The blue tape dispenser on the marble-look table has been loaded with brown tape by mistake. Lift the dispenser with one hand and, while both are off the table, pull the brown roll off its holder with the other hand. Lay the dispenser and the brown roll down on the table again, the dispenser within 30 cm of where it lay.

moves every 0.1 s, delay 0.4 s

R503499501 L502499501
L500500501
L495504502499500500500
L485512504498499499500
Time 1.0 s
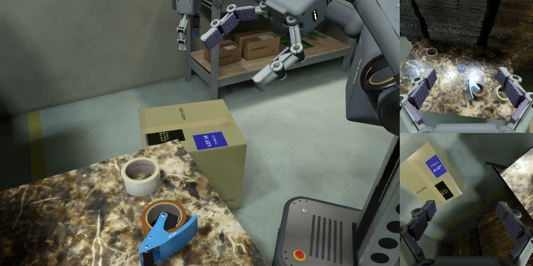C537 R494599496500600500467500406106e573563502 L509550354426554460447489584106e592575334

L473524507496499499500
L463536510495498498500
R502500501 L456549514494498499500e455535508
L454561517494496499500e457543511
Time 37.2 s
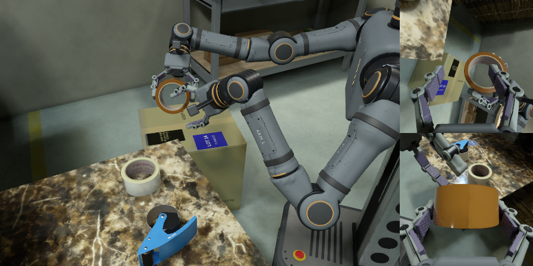C537 R481628463490550414401496509099e568608508 L489627445435559548456420540082e568651379

L496509517
L498506511
hold
hold
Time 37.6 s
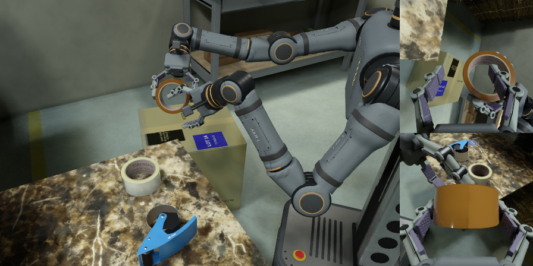C537 R481628463490550414401496509099e568608508 L486632452436559549456420541082e569656394

hold
hold
hold
hold
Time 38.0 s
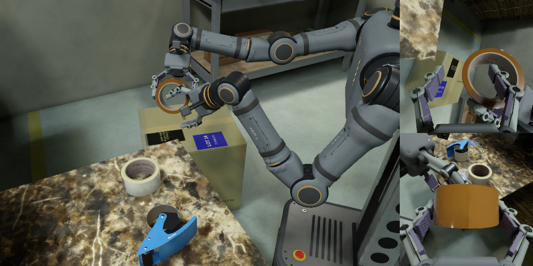C537 R481628463490550414401496509099e568608508 L485635456436559549457420541082e572659403

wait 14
L501499501500500500460
L501499501500500500460
L501499501500500500460
L501498500500500500460
L501498500500500500460
L501498500500500500460
L501499501500500500460
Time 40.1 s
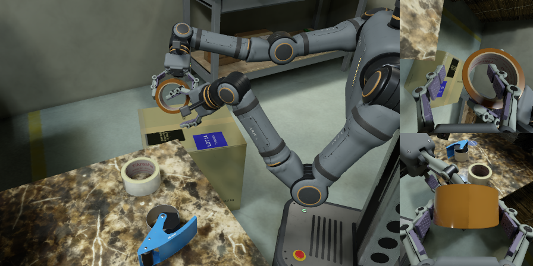C537 R481628463490550414401496509099e568608508 L485635456436559549456420541074e572659403

hold
R502497501
L501500500
hold
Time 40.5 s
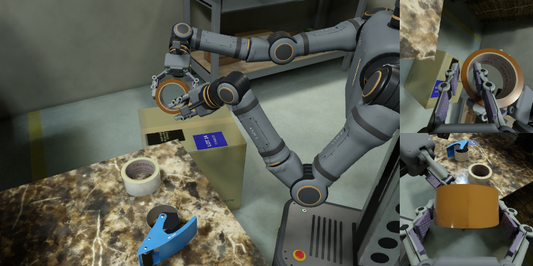C537 R481628462490550414400497509099e568608508 L484634456436559549457419540021e572659403

L501500500500499499500
hold
hold
hold
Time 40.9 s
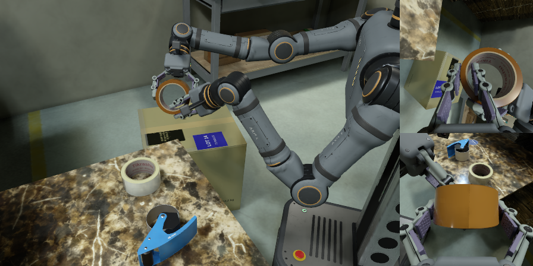C537 R481628462491551414400497509099e568607508 L485634456436559549458419541019e572659403

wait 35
R503499501500500500500
hold
hold
hold
L500499500
R502498500500500501510
hold
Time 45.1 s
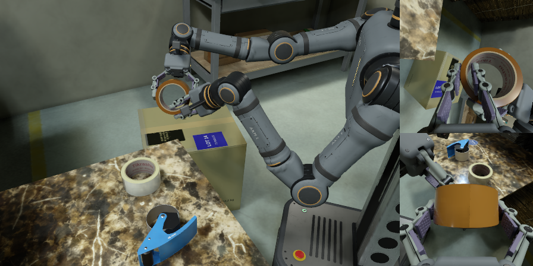C537 R481628462491551414400497509099e568608508 L485634456436559549457419541018e572659403

hold
hold
R503499501
hold
hold
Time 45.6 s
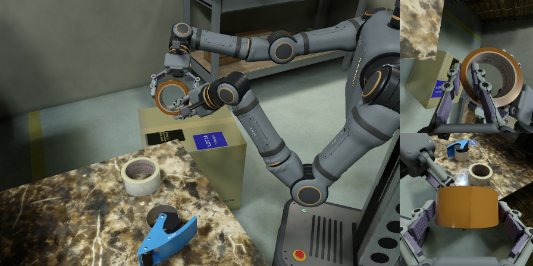C537 R481628462491551414400497509106e568608508 L484635456436560549456420541018e572659403

hold
R503498503
R503495507
R503490515 L501498498
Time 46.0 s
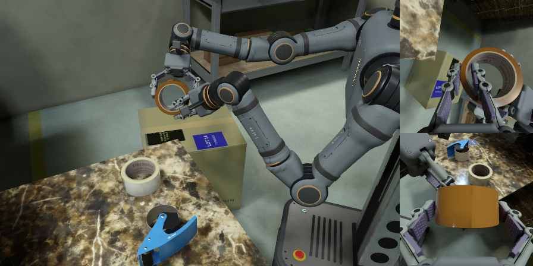C537 R481628462490551414400496509106e568608508 L484635456436560549456420541018e572659404

R504484524 L501496495
R505480532 L499493487499500501500
R506478536 L496489477498500502500
R506479534 L488486465494500504500
R505483526 L477485455489499506500
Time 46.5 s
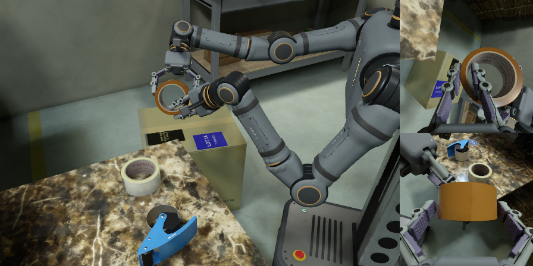C537 R482627465490551414400496509106e568608509 L484634455436559549456420541018e572659403

R504489516 L466486448483499508500
L458488444478499509500
L454490442475499510500
R503499501 L452494441473499509500
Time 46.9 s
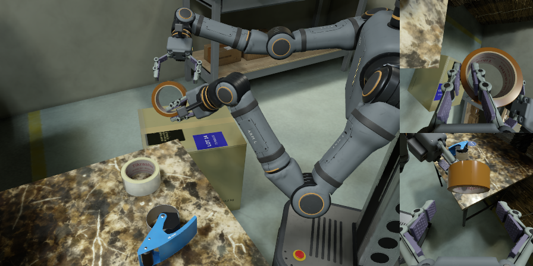C537 R483620477490551414400496509106e568607515 L482631447435560546459420544018e568655391

L452500441471500508500
L453506441471500506500
R502499501499500500500 L454512442470501505500
L455517442471501503500
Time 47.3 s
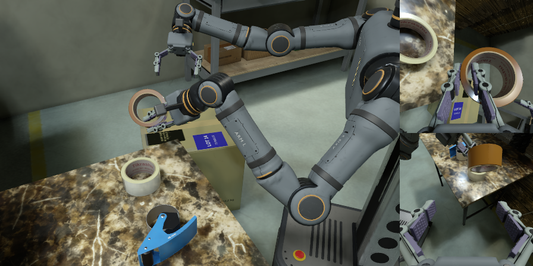C537 R483618480490551414400496509106e568605517 L467628429428562531466430563018e561645378

L456522444470502501500
L456526445471503499500
L459529448472503498500
L463531453474504497500
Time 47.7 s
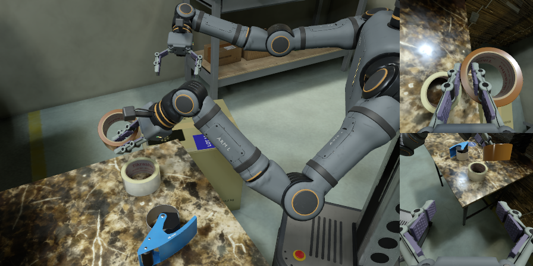C537 R483618480490550414400497509106e568605517 L450630409424564511471452583018e556640377

L471530463479503497500
L481528476485503497500
L491525488491502498500
L497522496
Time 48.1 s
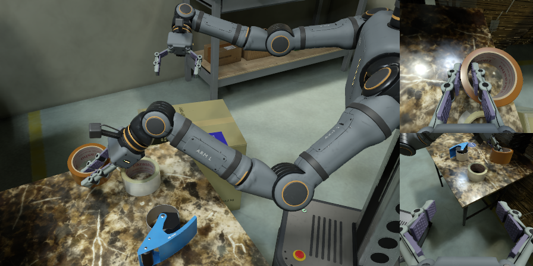C537 R483618480490550414400497509106e568605517 L434639390425565492474482595018e550637381

L501518500
L502513502
L502507502
hold
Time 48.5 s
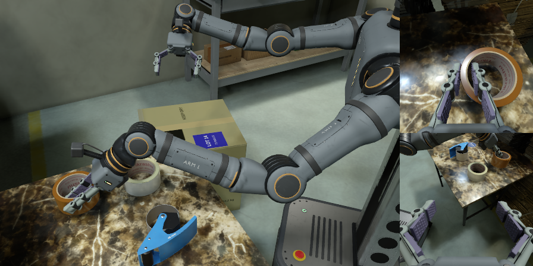C537 R483618480490550414400497509106e568605517 L427648381426565483476498597018e547634385

hold
R503499500
hold
hold
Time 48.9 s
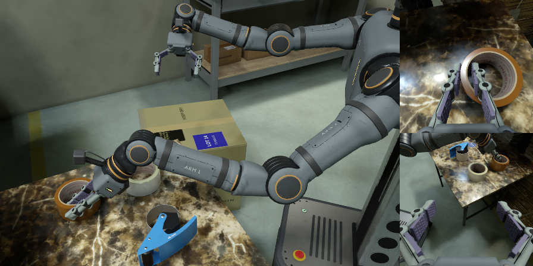C537 R483618480490550414400497509106e568605517 L426653381426565482477500597018e548635386

hold
L501498501500500500500
hold
hold
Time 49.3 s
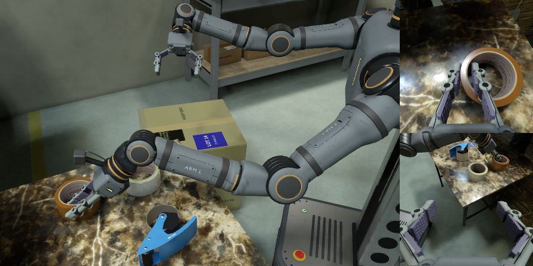C537 R483618480490550414400497509106e568605517 L426653381426565482477500597018e548635386

hold
L501499500500500500531
hold
hold
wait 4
